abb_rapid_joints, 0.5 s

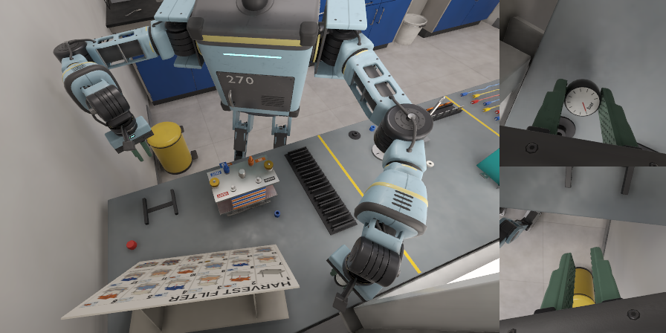R joints 104 67 -80 123 89 -94 5, 404 -314 162, 0 0 -100, 76 -65 0, 19. L joints 104 30 -97 49 92 -78 -24, 644 319 51, 0 1 -100, -69 -73 -1, 34. Torso joints 449. Base. Camera 783 121 726, -56 -13 -82, -18 98 -4
T_ROB_R: MoveAbsJ [103.7,67.3,-80.2,122.7,89.0,-93.9,5.3], vmax, fine, tool0;
T_ROB_R: g_MoveTo 18.6;
T_ROB_L: MoveAbsJ [104.1,29.7,-97.0,49.2,91.7,-77.7,-23.6], vmax, fine, tool0;
T_ROB_L: g_MoveTo 34.4;
Set_torso [449.4];
Set_base [0.0,0.0,0.0];

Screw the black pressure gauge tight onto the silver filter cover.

T_ROB_L: MoveAbsJ [111.8,36.7,-96.2,77.9,91.4,-83.9,27.9], vmax, fine, tool0;
T_ROB_L: g_MoveTo 0.2;
